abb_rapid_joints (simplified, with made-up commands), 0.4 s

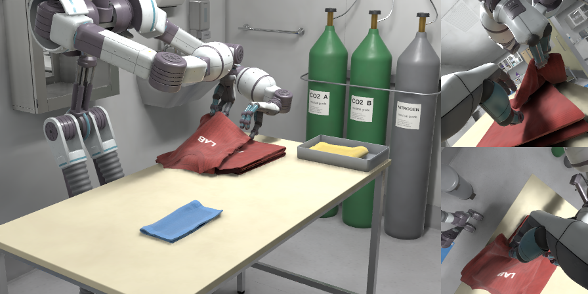R joints 86 -10 -91 90 72 -103 10, 413 262 149, 1 -73 -68, 0 68 -73, 0, tips 21 44 154, 28 64 155, 6 65 155. L joints 33 60 -34 86 147 -74 -103, 542 316 91, 2 -70 -71, -2 71 -70, 60, tips 21 -18 153, 30 -98 155, 6 -98 154. Torso joints 526. Base. Camera 1875 -1728 764, -56 78 -29, 81 58 0
T_ROB_R: MoveAbsJ [86.1,-9.8,-91.0,90.3,71.8,-102.6,9.8], v10, fine, tool0;
T_ROB_R: g_MoveTo 0.4;
T_ROB_R: Set_thumb [21.0,44.0,154.0];
T_ROB_R: Set_index [28.4,64.3,155.3];
T_ROB_R: Set_middle [5.9,65.4,155.3];
T_ROB_L: MoveAbsJ [32.7,60.2,-34.2,85.7,147.1,-73.9,-103.4], v10, fine, tool0;
T_ROB_L: g_MoveTo 59.5;
T_ROB_L: Set_thumb [21.1,-18.0,153.1];
T_ROB_L: Set_index [30.1,-97.8,154.5];
T_ROB_L: Set_middle [5.7,-98.0,154.1];
Set_torso [526.1];
Set_base [0.0,0.0,0.0];

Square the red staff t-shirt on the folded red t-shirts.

T_ROB_R: MoveAbsJ [86.4,-9.2,-90.1,90.9,72.2,-102.6,9.5], v30, fine, tool0;
T_ROB_R: g_MoveTo 0.0;
T_ROB_R: Set_thumb [23.6,64.2,147.2];
T_ROB_R: Set_index [28.9,49.4,149.3];
T_ROB_R: Set_middle [6.4,58.7,152.1];
T_ROB_L: MoveAbsJ [31.7,60.2,-33.8,86.7,147.3,-73.2,-103.9], v20, fine, tool0;
T_ROB_L: g_MoveTo 59.7;
T_ROB_L: Set_thumb [21.3,-17.7,153.1];
T_ROB_L: Set_index [30.1,-98.0,154.5];
T_ROB_L: Set_middle [5.8,-98.1,154.1];
